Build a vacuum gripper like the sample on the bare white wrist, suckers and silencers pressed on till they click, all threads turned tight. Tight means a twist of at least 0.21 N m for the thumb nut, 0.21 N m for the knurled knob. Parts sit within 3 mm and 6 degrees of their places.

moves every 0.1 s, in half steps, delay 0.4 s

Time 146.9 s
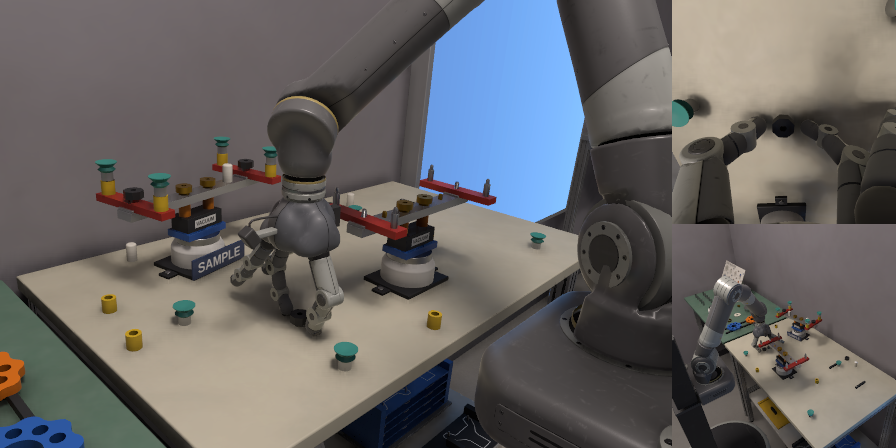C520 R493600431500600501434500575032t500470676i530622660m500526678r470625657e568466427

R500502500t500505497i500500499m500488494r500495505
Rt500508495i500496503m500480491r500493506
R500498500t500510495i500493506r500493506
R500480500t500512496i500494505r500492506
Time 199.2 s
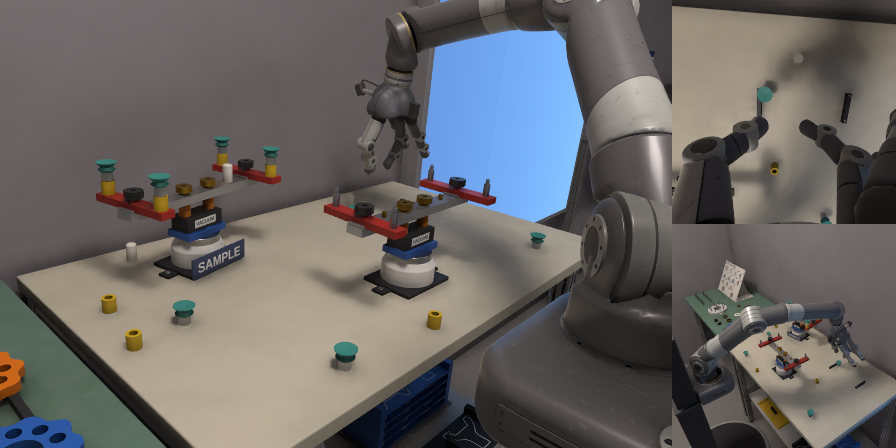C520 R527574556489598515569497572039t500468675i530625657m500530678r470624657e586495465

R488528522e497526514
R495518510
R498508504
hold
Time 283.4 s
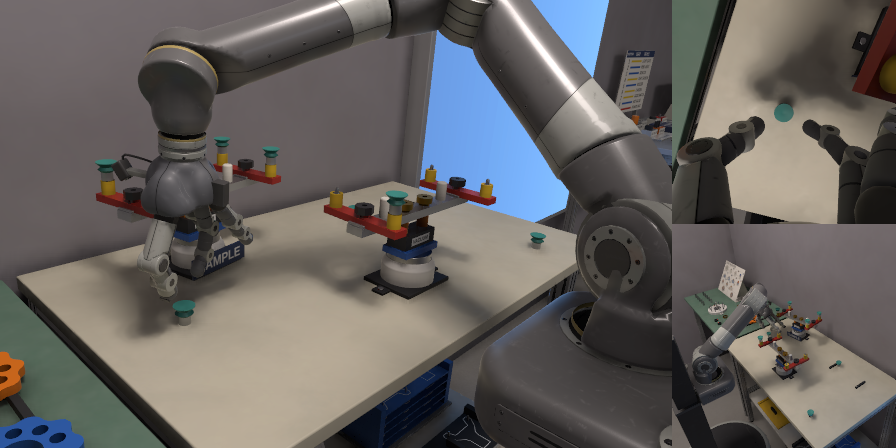C520 R453586427495600508534494594048t500463675i530622659m500534678r470625657e547489448

R498544504
R499538503
R498526501
R500514500
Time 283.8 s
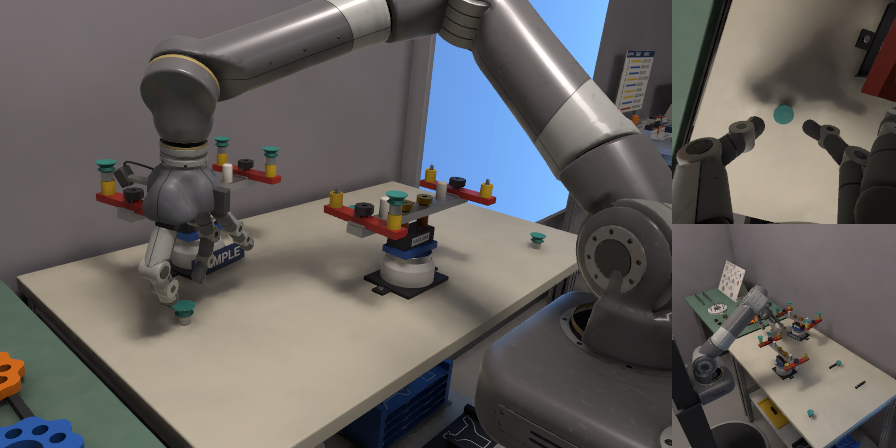C520 R453590427495600508534494594048t500463675i530622659m500534678r470625657e546492450

hold
hold
hold
Rt500503501i500502498m500495500
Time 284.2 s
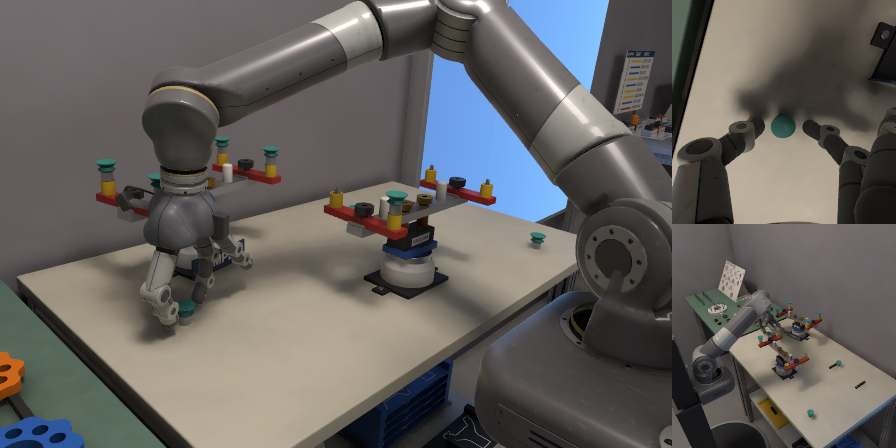C520 R452598428495600508534494594048t500463675i530622659m500534678r470625657e544495451

Rt500511501m500487500
hold
Rt500512500i500503497m500487500
Rt500513500m500488500
Rt500512500m500494500
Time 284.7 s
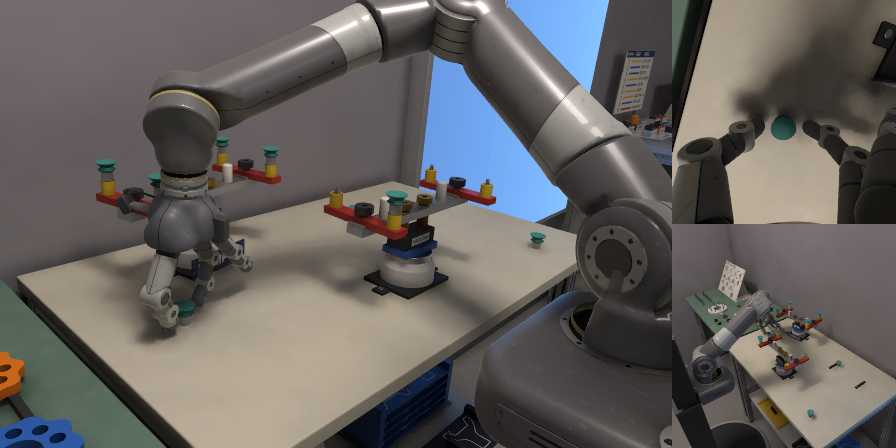C520 R452598428495599508534494594045t500464676i530622660m500532678r470625657e544495451

Rt500503498i500503497m500494497
Rt500506496i500500499m500484492r500497503
Rt500510494i500496503m500475488r500493506
Rt500513494i500494505r500491508
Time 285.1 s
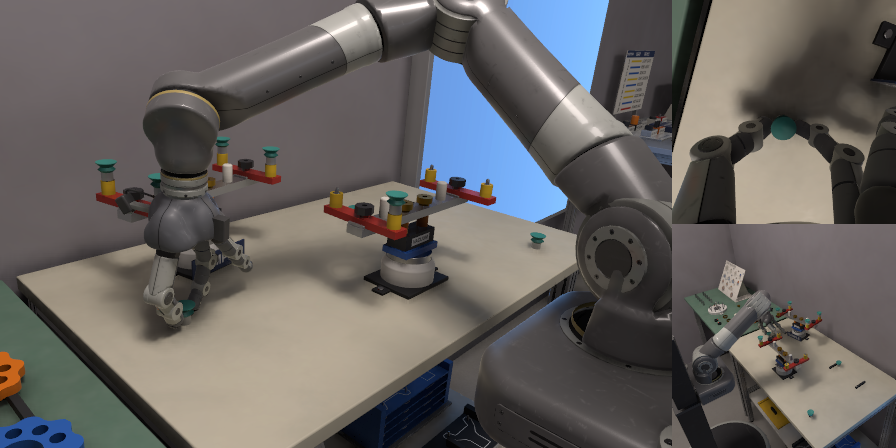C520 R452598428495599508534494594022t500476677i530621660m500521680r470625657e544495451

R500496500t500514495i500494504r500492506
R501480497i500496503m500478491r500492506
R502460496i500496502r500493505
R504436495i500495503r500497502e520474490
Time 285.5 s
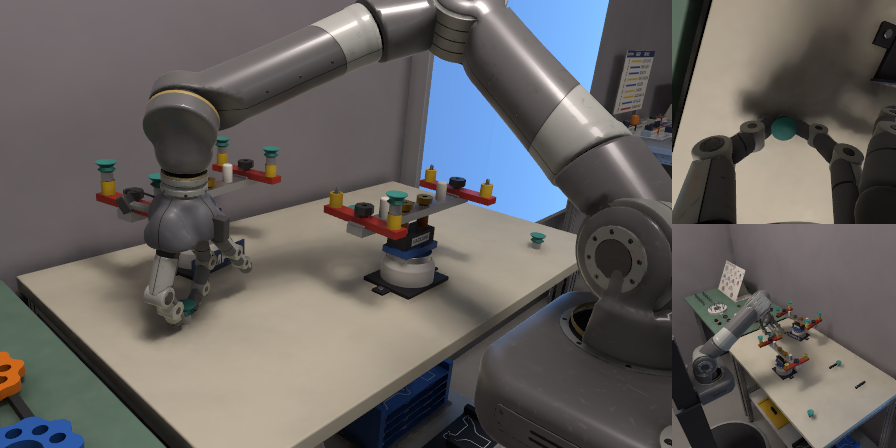C520 R452598428495599508534494594020t500476676i530615665m500519678r470621661e544495451

R507418496e526468485
R513406499i500494504e535460480
R522400505500502500500e543454477
R538406518e556454480
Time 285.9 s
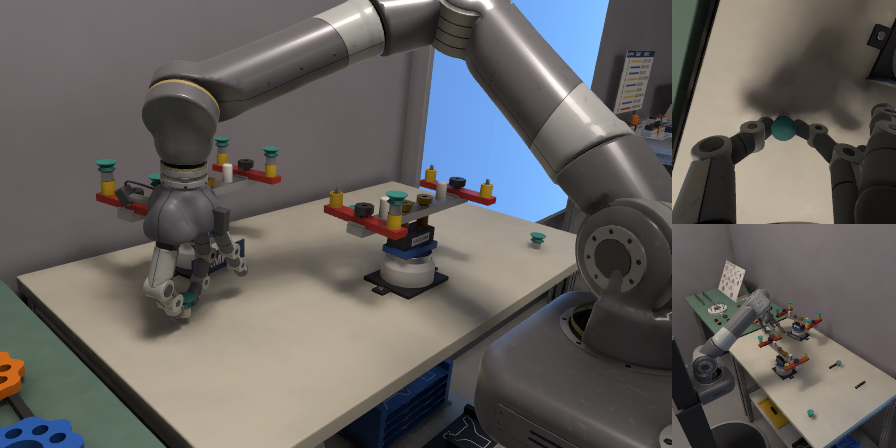C520 R453592427494599508534494594019t500476675i530609669m500519678r470608671e547491449

R553416530499502498500e567456483
R568430542499504498500i500501499e580462487
R577444550e586468490
R582458557e588474493
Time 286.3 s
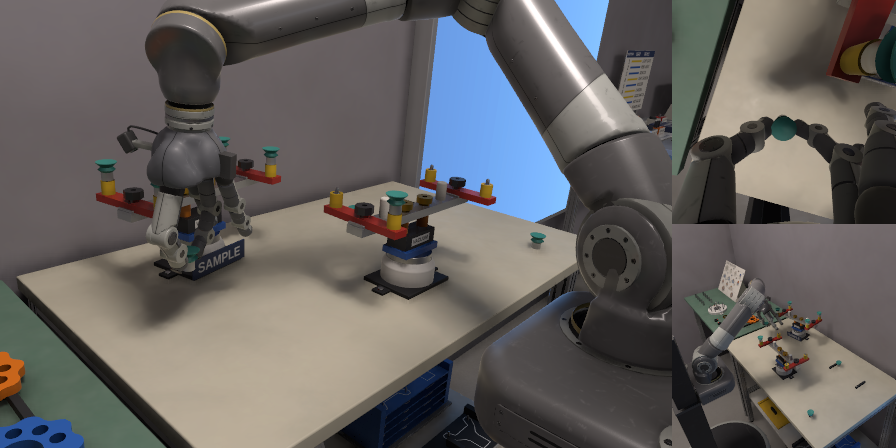C520 R458568429494599509535494593019t500476675i530603673m500519678r470605672e557481445

R586470559499502498500i500498501e588480493
R588478562501504497500e588486493
R589480564501504497500e584492494
R586482563i500497501e580496491
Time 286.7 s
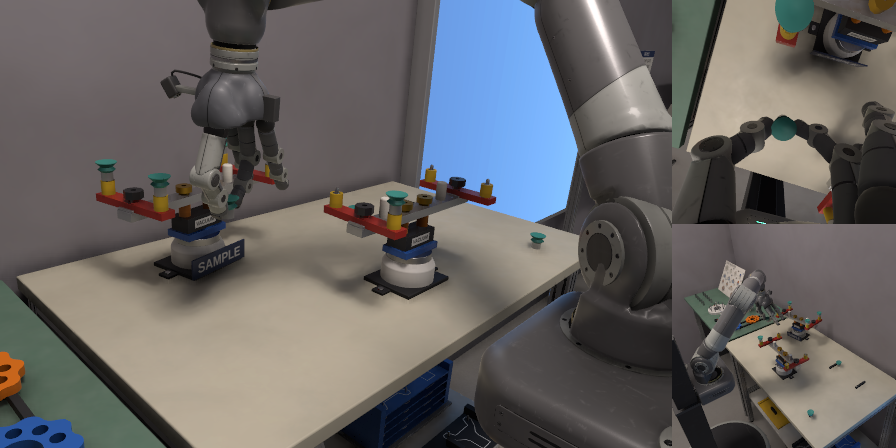C520 R474555439493599509537494593019t500476675i530603673m500519678r470605672e576474442

R581484559499502498500e573500491
R570488550499504498500e559504493
R555494541i500497501e544504495
R532510524i500496502e523504499
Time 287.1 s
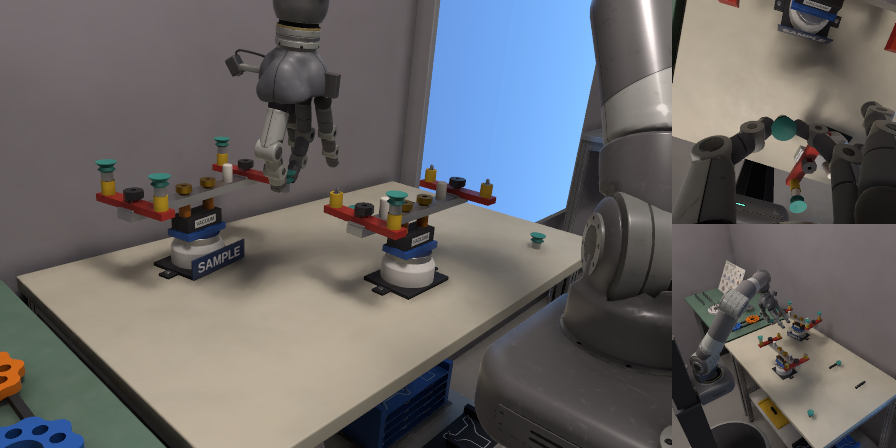C520 R493550452494599509539494592019t500476675i530601674m500519678r470605672e595472441

R514522510e508504505
R502516503e498504504
hold
hold
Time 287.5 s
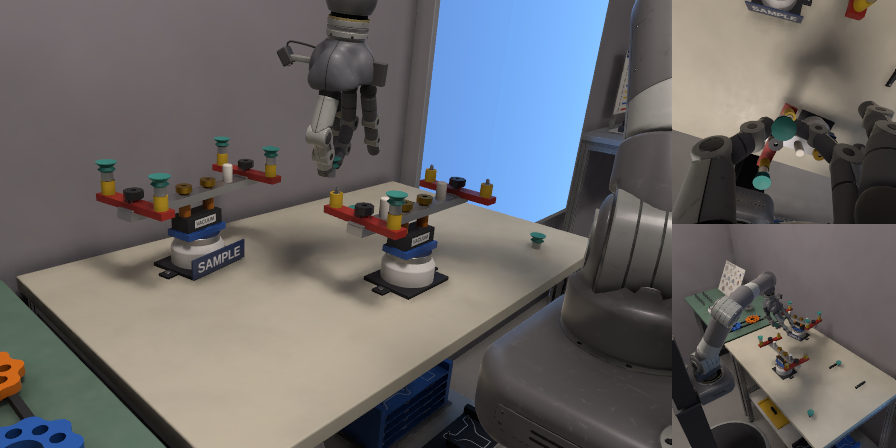C520 R505549460494599508540495591019t500476675i530598675m500519678r470605672e606473440

hold
R500502500
R502506499
R502510499
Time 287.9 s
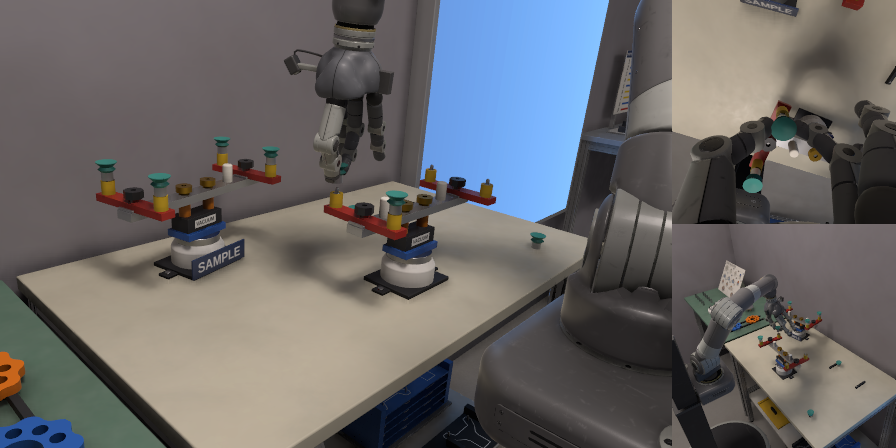C520 R505551461495599509540494591019t500476675i530595676m500519678r470605672e606473440

R501510502
R500510500503500501500
R502510499
R502510499
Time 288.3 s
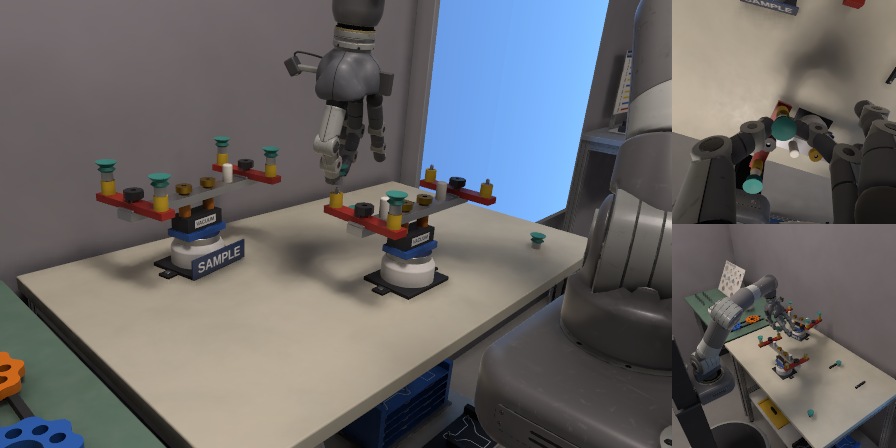C520 R506553461495599509540494591019t500476675i530595676m500519678r470605672e606474440

R500510500
hold
hold
hold
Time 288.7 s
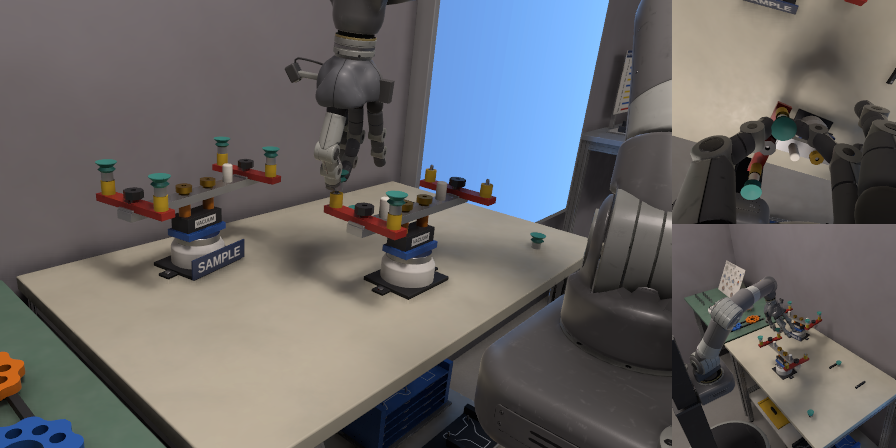C520 R506555461494599510540493591019t500476675i530595676m500519678r470605672e607474441

Rt500511496m500482493r500502499
R502500499501500502500t500504499m500493498r500501499
Rt500499500m500501500r500501500
Rt500498500m500502500
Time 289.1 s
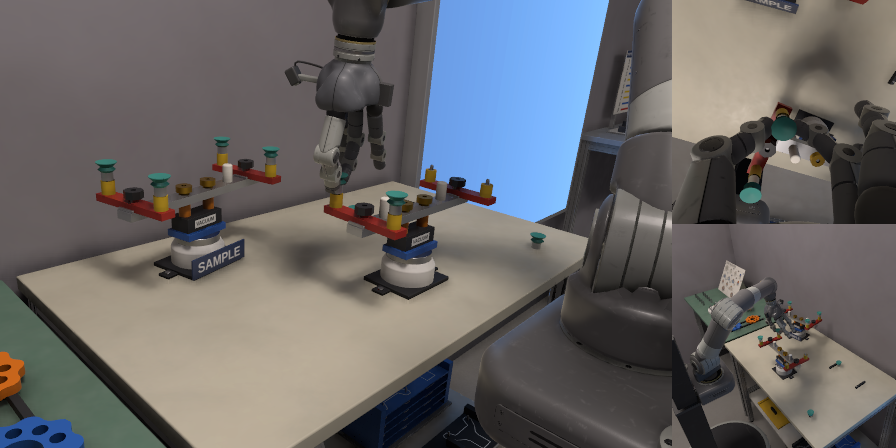C520 R506556461494599510540493591020t500476675i530595676m500519678r470605672e606474441

Rt500497500m500503500r500499501
R501500502t500496500m500503500r500499501
R501490502t500487500i500513493m500513500r500508494
R500480500t500490500i500517491m500512500r500512491
R498476497i500517490m500509500r500510492
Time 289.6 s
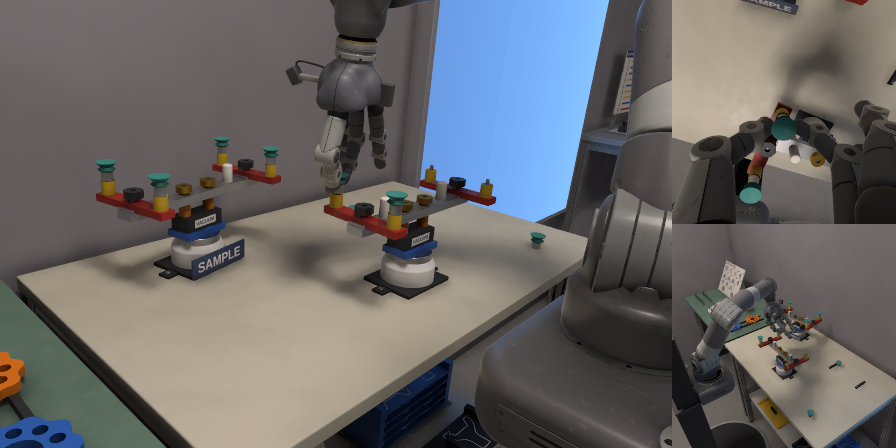C520 R506556461494599510540493591024t500474676i530595676m500522678r470606672e607474440

R496476493i500515489r500516487
R492480484i500511491r500513490
R488488474i500511491r500513490e493498500
R484496468
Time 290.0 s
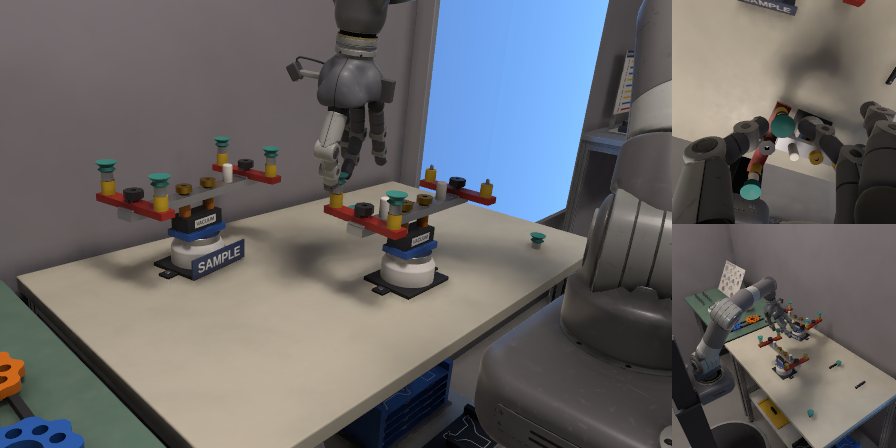C520 R506552461494599510540493591046t500464676i530610669m500534678r470610669e607473439

R484500468499500498500
R490504480r500502498
R497510495i500501499
R500512500r500501499
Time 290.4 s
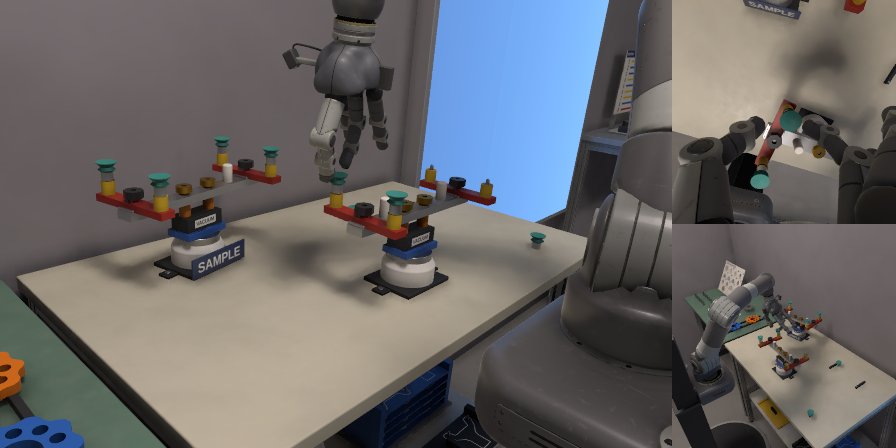C520 R504549457494599510541493591047t500464676i530622659m500534678r470621660e606472438

R500510500
R500512500
R500516500
R500518500
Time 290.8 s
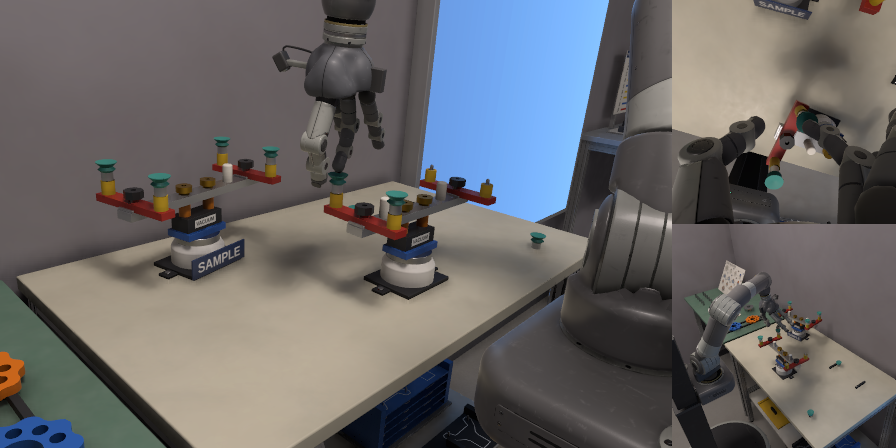C520 R502551453494599510541493591047t500464676i530624657m500534678r470624657e604471438

R500520500m500502502
hold
Rm500503503
Rm500503504
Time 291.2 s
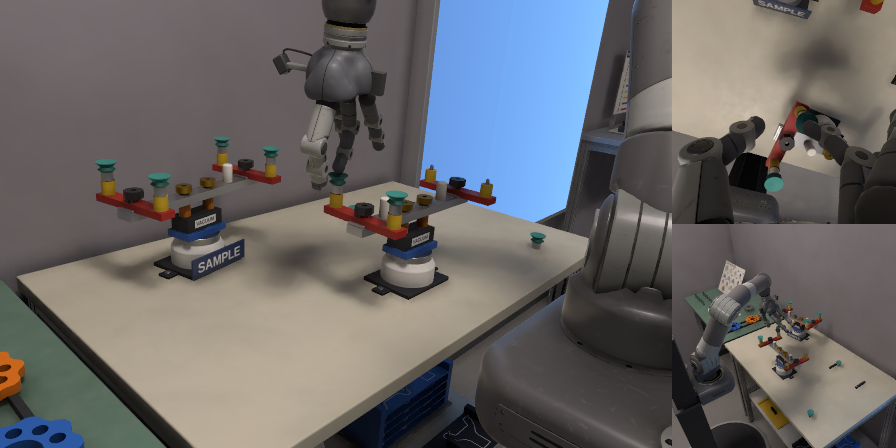C520 R502551453495599511541492591046t500464676i530624657m500533676r470625657e603471438

hold
R501514502
R505504504m500504504
R514492507m500504504
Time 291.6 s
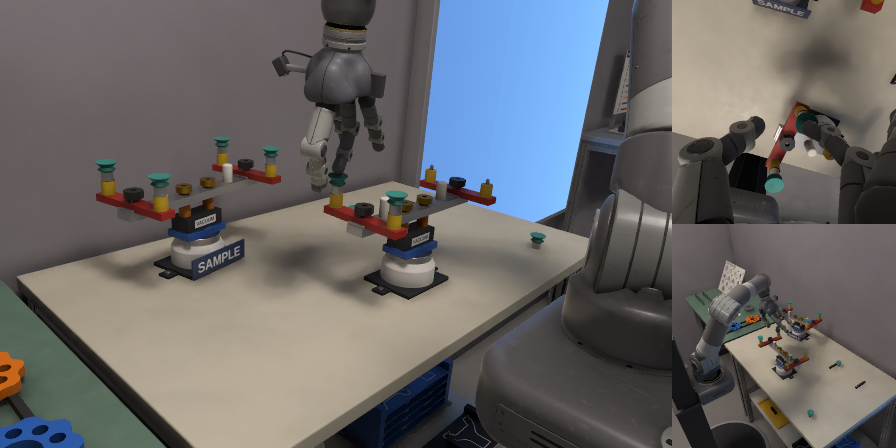C520 R502551453495599512541491591046t500464676i530624657m500533676r470625657e603471438

R535492518
R557494532496498500500m500503501
R574496545m500499498e566520503
R584498553m500498497e574522497
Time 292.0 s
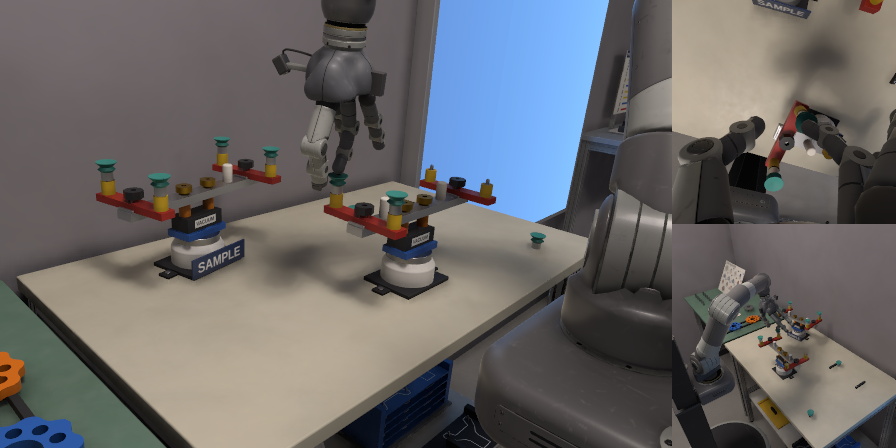C520 R503550453495599511540492591047t500464676i530624657m500534679r470625657e604471437

R591498556499500498500m500498498e571520488
R595498555500498496500e566518481
R595498558
R595498558500500496500
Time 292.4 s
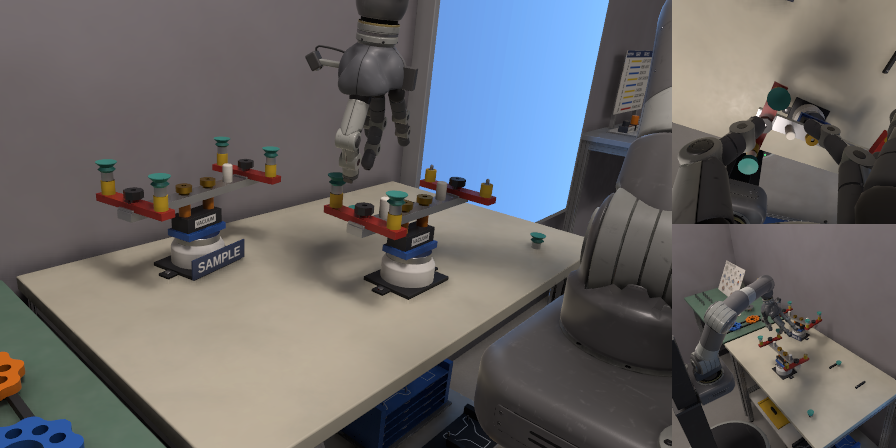C520 R518549462494599509540494592049t500464676i530624657m500535679r470625657e619475437

R595498558498500497500
R595498558500498496500e544514476
R595498558500498496500e540512477
R593498556e531508475
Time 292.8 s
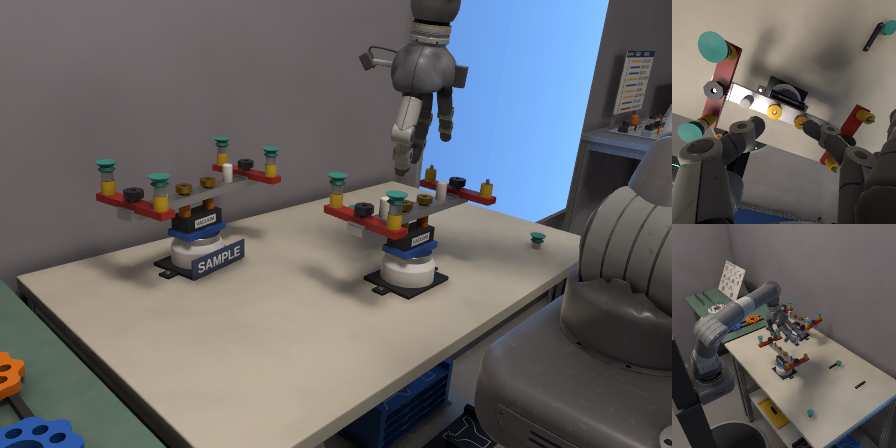C520 R542549476496600508538494592048t500464676i530624657m500535678r470625657e634479432

R593498556500500496500e525508477
R595498558500498496500e520508480
R595500558500498496500e518506484
R593504556e517508489
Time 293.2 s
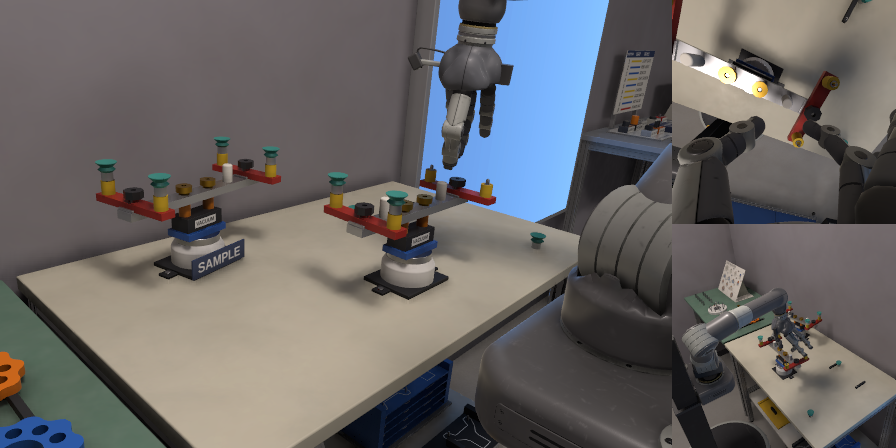C520 R560548487496600508537494593048t500464676i530624657m500535678r470625657e644483426

R592510557500500496500e523520502
R592516557e526532511
R590526559500498496500e522530512
R587536553e516526511
